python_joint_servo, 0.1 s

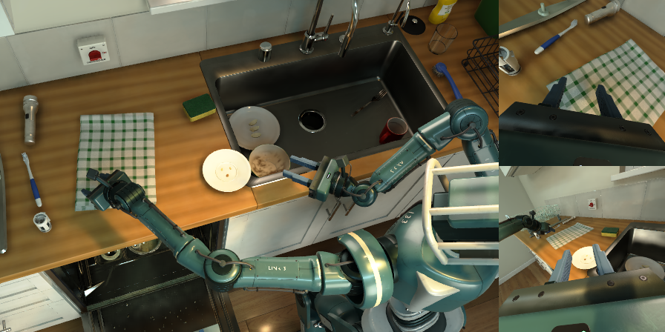R joints 131 -17 -113 110 22 -61 -48, 374 253 1101, 70 69 -17, 70 -71 1, 40. L joints 81 75 -83 46 84 -38 7, 536 770 979, 64 42 -65, 54 -84 -1, 56. Torso joints 366. Camera -151 671 2241, 43 -24 -87, -33 -94 9
right.servo_j([2.294, -0.302, -1.975, 1.920, 0.391, -1.069, -0.844])
right.gripper.move(0.040)
left.servo_j([1.413, 1.304, -1.448, 0.807, 1.460, -0.657, 0.115])
left.gripper.move(0.056)
torso.move(0.366)

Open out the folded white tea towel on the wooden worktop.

right.servo_j([2.295, -0.302, -1.975, 1.921, 0.390, -1.069, -0.844])
left.servo_j([1.342, 1.228, -1.426, 0.677, 1.549, -0.574, 0.023])
